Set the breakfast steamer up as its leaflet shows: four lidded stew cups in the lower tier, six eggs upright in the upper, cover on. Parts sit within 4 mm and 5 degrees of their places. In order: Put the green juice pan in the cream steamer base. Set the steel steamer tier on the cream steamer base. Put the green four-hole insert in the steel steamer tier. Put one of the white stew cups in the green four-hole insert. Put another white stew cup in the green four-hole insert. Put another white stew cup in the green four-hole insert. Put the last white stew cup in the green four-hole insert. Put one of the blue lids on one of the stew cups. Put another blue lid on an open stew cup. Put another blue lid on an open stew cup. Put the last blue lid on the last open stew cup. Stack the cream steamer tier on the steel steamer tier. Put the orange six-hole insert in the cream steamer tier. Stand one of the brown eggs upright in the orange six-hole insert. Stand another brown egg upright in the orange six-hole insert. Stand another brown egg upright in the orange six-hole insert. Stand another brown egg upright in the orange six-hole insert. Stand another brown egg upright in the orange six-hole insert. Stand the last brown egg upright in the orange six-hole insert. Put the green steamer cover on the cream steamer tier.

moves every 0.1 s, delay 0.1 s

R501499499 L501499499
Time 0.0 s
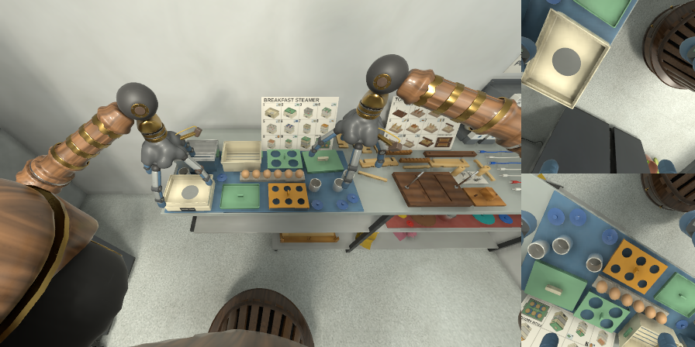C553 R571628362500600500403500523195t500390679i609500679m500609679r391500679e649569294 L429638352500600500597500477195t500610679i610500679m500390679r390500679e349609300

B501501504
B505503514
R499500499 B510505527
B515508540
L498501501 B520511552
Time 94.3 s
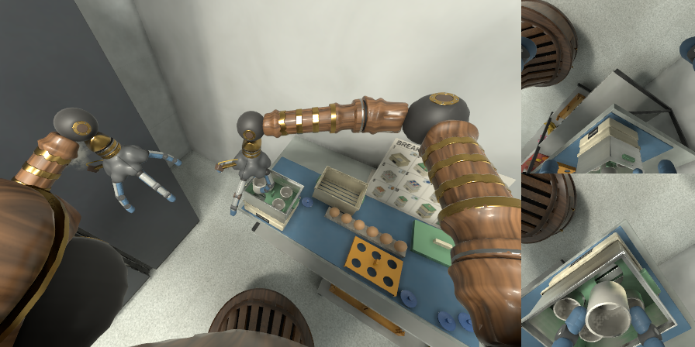C553 R491663358497600500542502591169t500359658i640500660m501547680r453499679e592569334 L405649351527596503425520563195t500610679i610500679m500390679r390500679e344619261

R501526498e493514501
R501525498e493513501
R501522498
R501518499
R500515498
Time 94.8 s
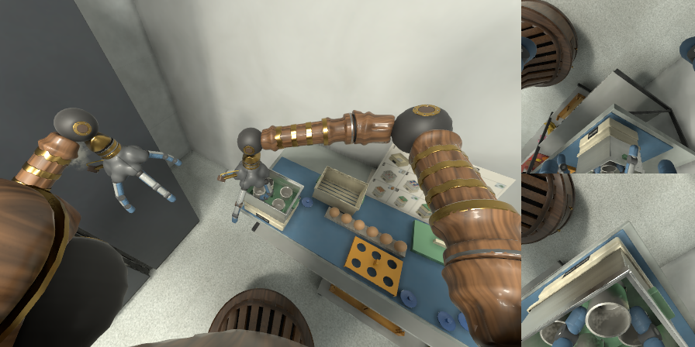C553 R490677358497600500541501591169t500359658i640500660m501547680r453499679e590576335 L405649351527596503425520563195t500610679i610500679m500390679r390500679e344619261

R499512497
R500508498
R501506498
hold
R501500499
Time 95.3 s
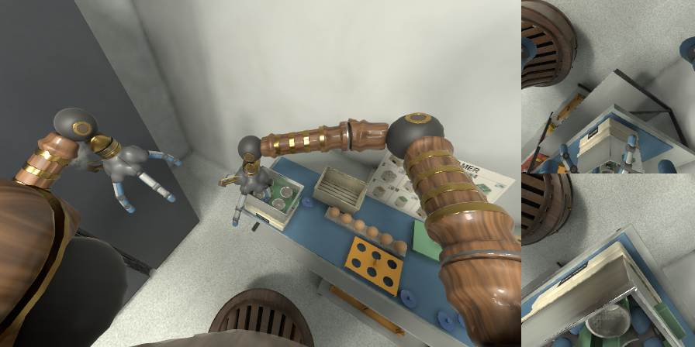C553 R490683358497600500541501591169t500359658i640500660m501547680r453499679e589581334 L405649351527596503425520563195t500610679i610500679m500390679r390500679e344619261

hold
hold
Rm500510500r490500500
hold
Rm500510500r491500499
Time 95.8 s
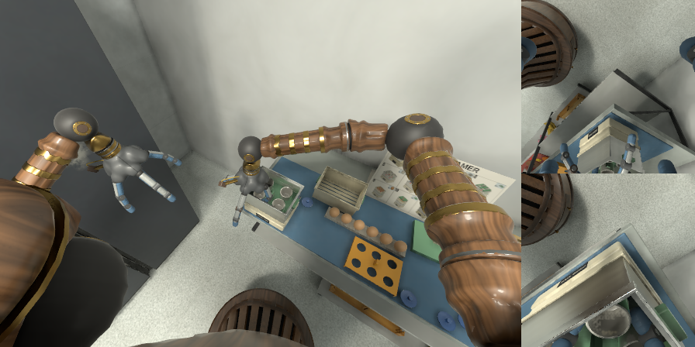C553 R490684358497600500541501591173t500359658i640500660m501551680r449499679e589581334 L405649351527596503425520563195t500610679i610500679m500390679r390500679e344619261

Rr493500500
Rm499501500r498500500
Rm499499499
Rr501501500
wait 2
R501487499
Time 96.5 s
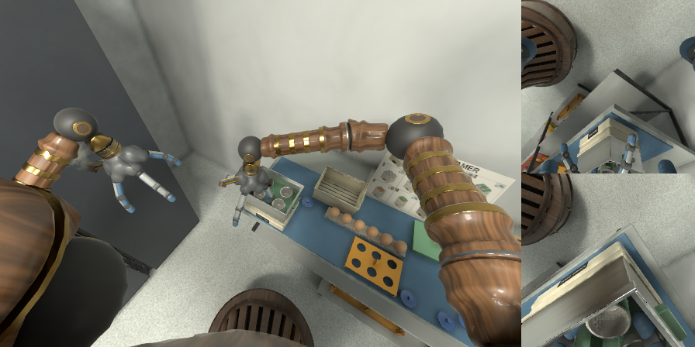C553 R490683358497600500541501591179t500359658i640500660m500557679r442500679e589581334 L405649351527596503425520563195t500610679i610500679m500390679r390500679e344619261

R501474499500499500500e500483502
R504464499500493500500e504477501
R509460500500485499500e507474500
R521467501500477499500e515477497
R530477502500471499500e524484493
